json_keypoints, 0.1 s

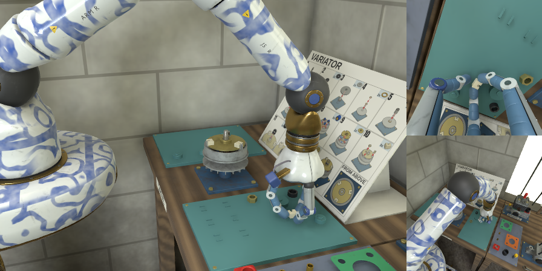R 560 -151 823, 0 0 -100, 1 100 0, 16, tips 0 -15 145, 15 8 145, -15 7 145. Base. Camera 205 -702 1265, 26 88 -40, 96 -29 0
{"arm": {"points": [560.1, -150.7, 942.5, 560.4, -168.8, 822.5, 560.6, -132.5, 822.5], "thumb": [0.0, -15.4, 144.7], "index": [15.1, 7.6, 145.4], "middle": [-14.6, 7.1, 145.3]}, "base": [0.0, 0.0, 0.000]}

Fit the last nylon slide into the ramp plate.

{"arm": {"points": [560.0, -150.6, 942.4, 560.3, -161.0, 822.5, 560.4, -140.4, 822.4], "thumb": [0.0, -13.2, 144.3], "index": [10.9, 6.1, 144.4], "middle": [-10.7, 6.1, 143.5]}, "base": [-0.1, 0.0, 0.000]}
